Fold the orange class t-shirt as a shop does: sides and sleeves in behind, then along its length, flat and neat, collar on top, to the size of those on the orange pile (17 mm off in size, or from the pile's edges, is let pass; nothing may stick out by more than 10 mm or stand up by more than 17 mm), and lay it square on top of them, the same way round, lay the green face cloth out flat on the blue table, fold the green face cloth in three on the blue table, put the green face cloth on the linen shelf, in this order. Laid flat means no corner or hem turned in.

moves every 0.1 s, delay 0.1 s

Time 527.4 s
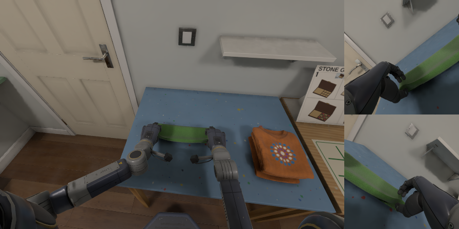C550 R541658349502587550504450587023t515528624i523565625m506566625r490541564l479539559e544633223 L479658354507587549487549414023t515472624i524434625m506434626r490459566l478461559e404621265

Rr500499501
hold
R501499499
R503499499 L496500500
R507499498 L491500500
R510499498 L485500501
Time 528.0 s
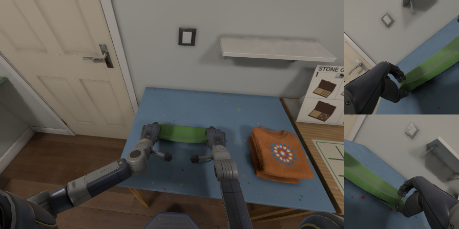C550 R542658349502587550504450587023t515528624i523565625m506566625r490540566l478539560e544633223 L477658354507587549487549414022t515472624i524435625m506434626r490459566l478461560e402620265

R512500498 L482499501e486490498
R513499498 L481498501e485489497
R513497498499500500500 L482497501e487489497
R513492499496500500500 L485492503497500501500
R511485501493500500500 L489486505493500501500
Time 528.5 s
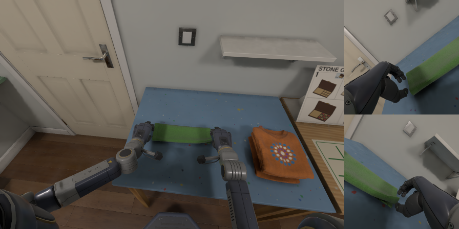C550 R549658348502587548504451587023t515528624i523565625m506566625r490540566l478539560e546633224 L467657355507587548487549414022t515472624i524435625m506434626r490459566l478461560e395614264

R506482504490500500500 L496482506491500501500
R502482506489500501500 L500482508490500502500
R499482510489500501500 L505482510489500502500
R496483512489500501500 L509482511489500502500
R494485514489500500500 L511484511489500502500
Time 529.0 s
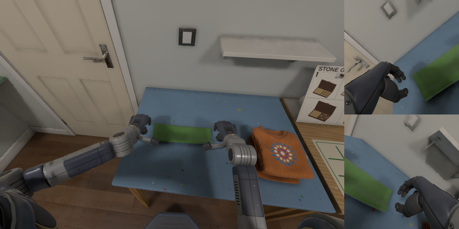C550 R550648352502595531504469595022t515528624i523565625m506566625r490540566l478539560e551636240 L467648360505595532486532406022t515472624i524435625m506434626r490459566l478461560e392601282

R493487515489500500500 L512487512489500502500
R493489515489501501500 L512489512489500502500e512476534
R491491514489500501500 L513491511489500502500
R490492513490500501500e511492540 L514493510490500502500
R490494511491500501500 L514495509491500501500
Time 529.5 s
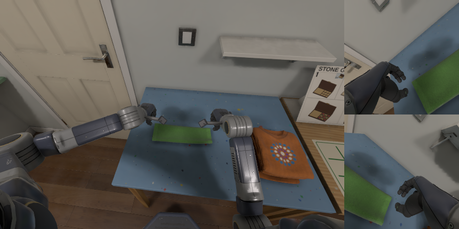C550 R545643359501599511505489599022t515528624i523565625m506566625r490540566l478539560e557634263 L473643366501599511485511402022t515472624i524435625m506434626r490459566l478461560e399590299

R493496509492500500500 L512497507492500501500
R493497507494500500500 L509498505495500501500
L505498502498500500500
R499499500
hold
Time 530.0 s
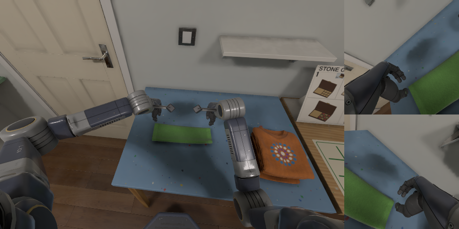C550 R542641362500600500505500600022t515528624i523565625m506566625r490540566l478539560e558631272 L478641368500600500485500401022t515472624i524435625m506434626r490459566l478461560e404587304

hold
hold
hold
hold
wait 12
R500503500499500500500t500495500i500505500m500505500 L500503499499500500500t500504500i500496500m500496500
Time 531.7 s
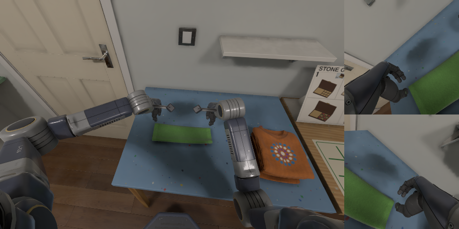C550 R542641363500600500505500600022t515528624i523565625m506566625r490540566l478539560e558631272 L478641368500600501485501401022t515472624i524435625m506434626r490459566l478461560e404587304

R500507500498500500500t500491500i500509500m500509500 L500507500497500501500t500513500i500487500m500488500
R500510501497500501500t500492500m500508500 L500511500496500501500t500514500i500486500m500487500
R501513502496499501500 L500513500496500501500e505501503
R501514502496499500500 L500514500497500501500e505501503
R500515502497500500500 L501514500497500500500e506503502
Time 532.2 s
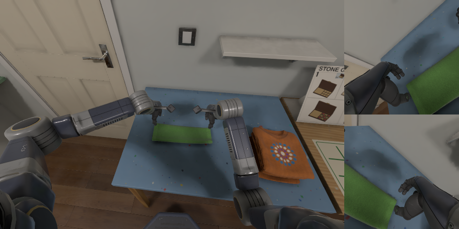C550 R542648363500600494504506600040t515520624i523574625m507574625r490540566l478539560e558630273 L477648369498600494485494401050t515486624i524420625m506421626r490459566l478461560e406588305

R500515501497500501500 L501515499496500500500
R500514500497500501500 L500515499497500501500
R501513500497500500500 L500513500497500501500
R500512500497500500500 L500512500
R500510500 L500509499498500500500
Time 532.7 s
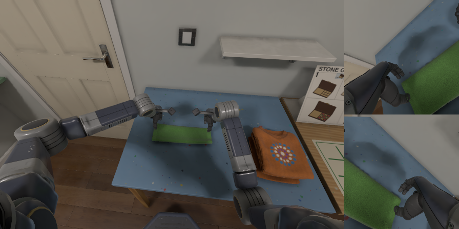C550 R542656364499599488504513599040t515519624i523574625m507574625r490540566l478539560e558630273 L478656369498599488485488402051t515486624i524420625m506421626r490459566l478461560e409591306

R500507500499500500500 L500507499
hold
hold
hold
R500502499 L500501499501500500500
R500504500 L500504499502500500500
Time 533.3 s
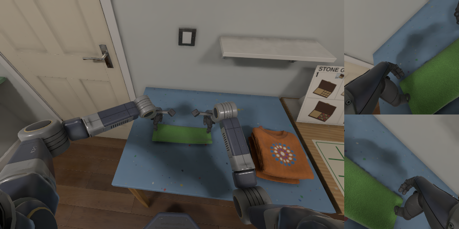C550 R542658364499599487504513599040t515519624i523574625m507574625r490540566l478539560e558630273 L478658369498599487485487402051t515486624i524420625m506421626r490459566l478461560e409592306

R500505500500501500500 L500505499503500499500
R501505500 L500505499503500499500
R501505499 L500504499502500500500
R501504499501500499500 L500504499502500500500
R500502500
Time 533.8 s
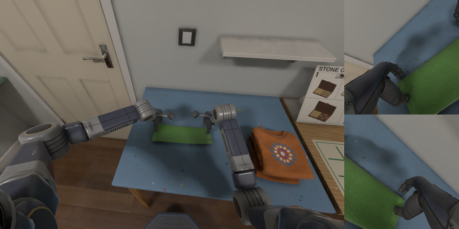C550 R542661365499599487505513599040t515519624i523574625m507574625r490540566l478539560e557631272 L478661369498600491485491402051t515486624i524420625m506421626r490459566l478461560e409594304

hold
hold
hold
R500500499 L500500499
R500502498 L500501499
R500504498
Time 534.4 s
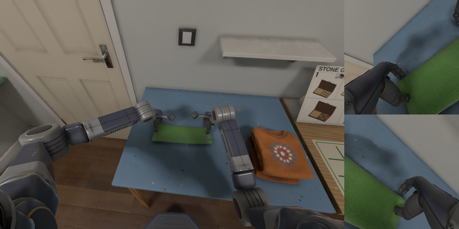C550 R542662365500599487505513599040t515519624i523574625m507574625r490540566l478539560e557631272 L478662369499600492485492402051t515487624i524420625m506421626r490459566l478461560e409595304

R501504498 L500501499
R500504498 L500502499
R500505498 L500503498t501499500
R500506498 L500503499
R500507498 L500503499
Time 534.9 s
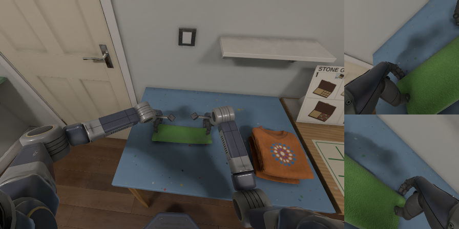C550 R542663365500599488505512599040t515519624i523574625m507574625r490540566l478539560e557631272 L478663369499600492485492402050t515486624i524420625m506421626r490459566l478461560e409595304

Rt501501501
hold
R501506498
Ri501501501
hold
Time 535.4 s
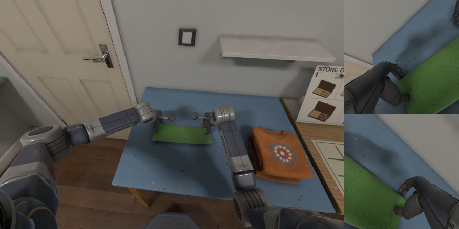C550 R542663365500599488505512599040t515519625i524573625m506574625r490540566l478539560e557631273 L478663369499600492485491402050t515486624i524420625m506421626r490459566l478461560e409595304

R500506497 Lt501501501
hold
R500506497t500507499i500495500m500495500 L500502499t500495500i500505500m500506500
R500505496i500494500 L500502498
R500505495m500495500 L500502497i500505500m500506500
R500505495t500501500i500494500m500495500 L499502497t501495500i500505500m500506500
R500504496t500499500i500494500m500495500 L499502497i500505500m500506500
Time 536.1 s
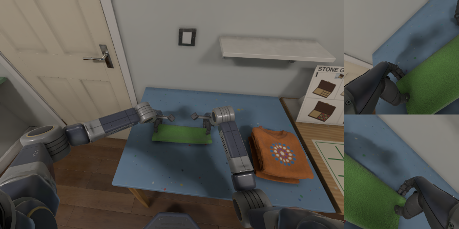C550 R542663365500599487505513599031t515522624i524568626m506569625r490540566l478539560e557631272 L478663369499600492485491402042t514483624i524425625m506427626r490459566l478461560e409596304

R500504496i500494500m500495500 L499502497t501496500i500505500m500506500
R500505495i500493499m500495500 L500502496501500500500t500495500i500505500m500506500
R500504494i500493500m500495500 L500502496i500505500m500506500
R500504494i499493500m500495500 L499502496t501495500i500505500m500506499
R500505495i499494500m500494500 L499503496t501495500i500506500m500507499
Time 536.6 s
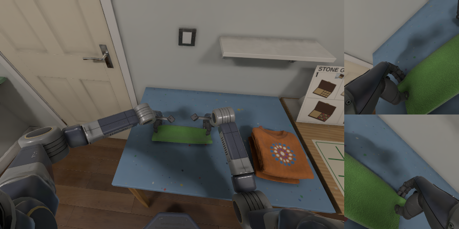C550 R542663363500599487505513599024t515522624i524560626m507562626r490540566l478539560e557632270 L478662367499600492485492402030t514479624i524433626m506435626r490459566l478461560e408596303

R500504495i499492499m500494499 L499503496t501495500i500506500m500506499
R501504494i500492499m500494500 L499503496t501495500i500506500m500506500
R501505495i500492499m500494500 L499503496t501494500i500507500m500506500
Ri499492498m500495500 L499503496t501494500i499508499m500505500
Ri499493498m500494499 L499504496t500494500i499509499m500507499
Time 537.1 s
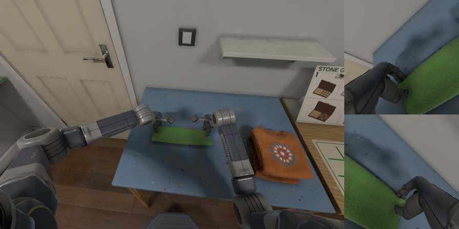C550 R542663362500599488505512599018t515521624i525553627m507554626r490540566l478539560e557632270 L477662366499600492485492401019t515475625i525439627m506442626r490459566l478461560e407596302

R501504497m500494499 L499504495t500498500i499509499m500507499
Rt500504500i499498499m500499499 Li499509499m500508499
Rt500513498i498496498m499496497r500500499l501500499 Li499509498m500503498
Rt501522496i497492497m499492496r500500497l501500497 Lt501495499i499507498m500505497
Rt502527493i497491496m498489495 L499503498t501486497i498508497m499509495r500500499l501499499
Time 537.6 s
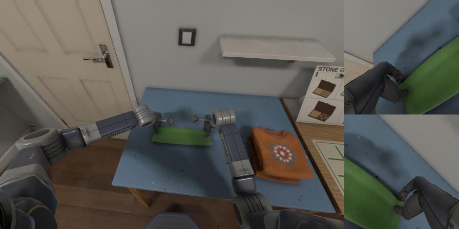C550 R542663362500599487505513599010t515522624i523545624m506549624r490540565l479539559e557632270 L477662365499600493485492401014t515475625i525446627m507445627r490459566l478461560e407597302

R501503499t502527493i497491496r500500497l501500497 Lt502477494i496511496m499513494r500500497l501500497
Rt502527492m499490495r500500497l501500497 Lt503472491i496513494m498515492
Rm502492496 Lr500500497l501500497
Rr500500497l500500498 Li497512495r500500497l501499497
Rt501527492m498490495r500500497l500500498 Lt502476492i496511495m502510495
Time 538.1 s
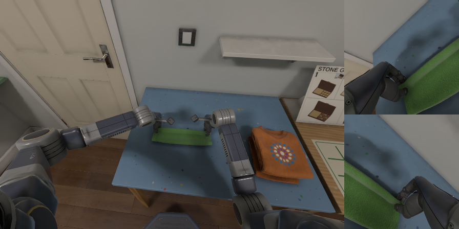C550 R542663362500599487505513599006t516525624i523545624m507546624r490540561l479539555e557632270 L477662365499600492485492402005t515470624i525449625m502451624r490460563l479461556e407597302

Rm498490495l500500498 Lr500500497l500500498
Rt501528492r500501498l500501498 Lr500499497l500500498
Lt502476491i496512495l500500498
Rl500501499 Lm501511494r500499497l500499498
R500502498501500500500r499501499l500501499 L499501499
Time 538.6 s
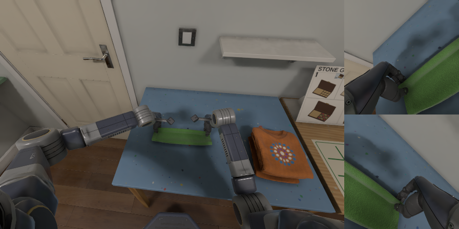C550 R542663362500599487505513599005t516525625i523546624m506546625r491540558l479540552e557632270 L477662365499600492485492402005t516469624i524449626m504450625r490459558l479460553e407597302

R500497498502500500500t501528491 L499497499i497513495r500499498l500499499
R501492497504500500500r499501499l500501499 L499492498501500500500t501476492l500499499
R501486496505500500500r500502499 L499486497502500500500r500499499
R500482495506500500500 L499482497503500500500t500475491m499512494
R500481495506500500500 L500481497503500500500t500474491l500499500
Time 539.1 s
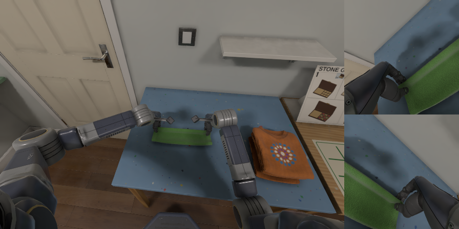C550 R542658360500600493505507600004t516527625i523546624m506546625r490542556l478542551e557633266 L477658364499600494485494401005t517470624i525450626m506450625r490458556l478459551e405595300

R501481495505500500500 L500481497503500499500i496513495
R501481495505500500500 L500482497504500499500e494494499
R500481495505500500500 L499482497505500499500m503510495e494494499
R500481496505500500500 L499482497506500499500i494512495e494496498
R500482496505500500500 L500481497506500499500
